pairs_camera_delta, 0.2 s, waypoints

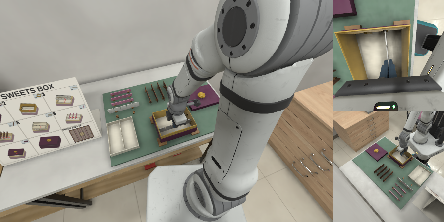R 43 68 693, 0 59 81, 34 76 -56, 1. Camera 651, 0 -59 -80

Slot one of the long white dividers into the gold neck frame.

position x=+0 y=+6 z=+8 rotation rx=+0.1 ry=+0.0 rz=+0.0 grip=-1
